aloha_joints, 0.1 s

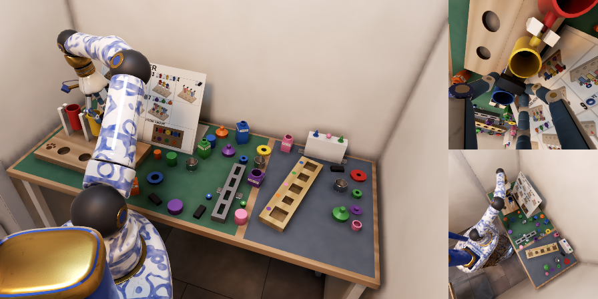R joints -160 -55 -115 75 -59 89 72, 591 72 167, -1 -24 -97, 88 -46 10, 33, tips 0 -52 147, 8 6 148, -8 6 148. Torso joints 530. Base. Camera -406 -178 838, 74 -13 -66, -13 -99 5
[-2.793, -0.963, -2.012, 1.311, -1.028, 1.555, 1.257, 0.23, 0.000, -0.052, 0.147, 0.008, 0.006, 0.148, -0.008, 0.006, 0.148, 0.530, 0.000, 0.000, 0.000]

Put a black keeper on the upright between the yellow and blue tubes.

[-2.783, -0.963, -2.010, 1.311, -1.029, 1.550, 1.248, 0.13, 0.000, -0.043, 0.148, 0.006, 0.000, 0.146, -0.005, 0.002, 0.145, 0.530, 0.000, 0.000, 0.000]
